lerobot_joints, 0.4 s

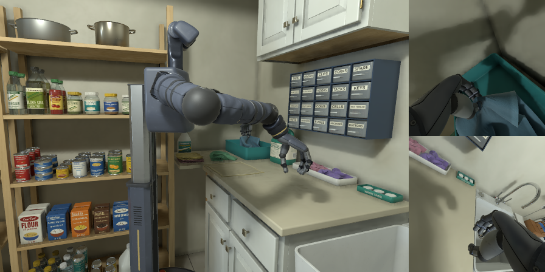R joints 67 63 -79 118 46 -65 59, 526 -250 1061, -1 0 -100, 100 6 -1, 31, tips 15 24 124, 21 70 125, 4 70 125, -13 70 122, -28 72 109. L joints 94 70 -120 56 69 -73 108, 459 739 1043, 7 0 -100, 37 -93 2, 1, tips 14 -40 123, 21 -58 124, 4 -56 127, -13 -52 122, -28 -54 109. Torso joints 843. Base. Camera 288 -1078 1286, -9 99 -13, 100 10 1
{"right_j1.pos": 67.2, "right_j2.pos": 62.9, "right_j3.pos": -79.0, "right_j4.pos": 117.6, "right_j5.pos": 45.6, "right_j6.pos": -64.8, "right_j7.pos": 58.8, "right_grip.pos": 33, "right_thumb_x.pos": 15.2, "right_thumb_y.pos": 23.5, "right_thumb_z.pos": 123.9, "right_index_x.pos": 21.1, "right_index_y.pos": 69.8, "right_index_z.pos": 125.1, "right_middle_x.pos": 4.3, "right_middle_y.pos": 70.2, "right_middle_z.pos": 125.0, "right_ring_x.pos": -12.6, "right_ring_y.pos": 70.0, "right_ring_z.pos": 121.8, "right_little_x.pos": -27.8, "right_little_y.pos": 72.1, "right_little_z.pos": 109.3, "left_j1.pos": 94.4, "left_j2.pos": 70.5, "left_j3.pos": -120.1, "left_j4.pos": 56.4, "left_j5.pos": 68.6, "left_j6.pos": -73.1, "left_j7.pos": 108.1, "left_grip.pos": 2, "left_thumb_x.pos": 14.1, "left_thumb_y.pos": -40.1, "left_thumb_z.pos": 122.9, "left_index_x.pos": 20.9, "left_index_y.pos": -57.5, "left_index_z.pos": 124.4, "left_middle_x.pos": 4.3, "left_middle_y.pos": -55.7, "left_middle_z.pos": 126.6, "left_ring_x.pos": -12.7, "left_ring_y.pos": -51.9, "left_ring_z.pos": 121.9, "left_little_x.pos": -27.6, "left_little_y.pos": -53.8, "left_little_z.pos": 109.4, "t1.pos": 842.7, "forward.pos": 0.0, "left.pos": 0.0, "turn_left.pos": 0.0}

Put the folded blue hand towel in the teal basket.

{"right_j1.pos": 67.2, "right_j2.pos": 62.9, "right_j3.pos": -79.0, "right_j4.pos": 117.6, "right_j5.pos": 45.6, "right_j6.pos": -64.8, "right_j7.pos": 58.8, "right_grip.pos": 33, "right_thumb_x.pos": 15.1, "right_thumb_y.pos": 23.2, "right_thumb_z.pos": 123.9, "right_index_x.pos": 21.3, "right_index_y.pos": 69.9, "right_index_z.pos": 124.9, "right_middle_x.pos": 4.3, "right_middle_y.pos": 70.1, "right_middle_z.pos": 125.0, "right_ring_x.pos": -12.4, "right_ring_y.pos": 70.3, "right_ring_z.pos": 121.9, "right_little_x.pos": -27.4, "right_little_y.pos": 72.7, "right_little_z.pos": 108.9, "left_j1.pos": 93.4, "left_j2.pos": 70.4, "left_j3.pos": -120.1, "left_j4.pos": 55.3, "left_j5.pos": 68.5, "left_j6.pos": -71.9, "left_j7.pos": 107.8, "left_grip.pos": 0, "left_thumb_x.pos": 16.7, "left_thumb_y.pos": -50.6, "left_thumb_z.pos": 119.1, "left_index_x.pos": 20.6, "left_index_y.pos": -53.1, "left_index_z.pos": 122.8, "left_middle_x.pos": 4.3, "left_middle_y.pos": -50.1, "left_middle_z.pos": 123.3, "left_ring_x.pos": -12.6, "left_ring_y.pos": -52.3, "left_ring_z.pos": 121.8, "left_little_x.pos": -27.6, "left_little_y.pos": -54.4, "left_little_z.pos": 109.4, "t1.pos": 842.7, "forward.pos": 0.0, "left.pos": 0.0, "turn_left.pos": 0.0}
